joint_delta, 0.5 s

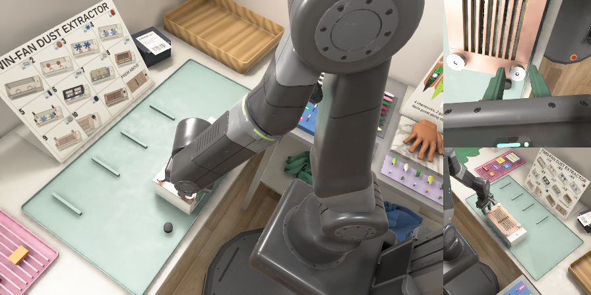R joints -27 33 119 0 28 101, 376 87 95, 0 0 -100, -96 -28 0, 36. Torso joints 470. Base. Camera 205 380 790, 21 -54 -82, -85 -51 12

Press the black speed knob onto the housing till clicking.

R460449467500584540504 B500500500
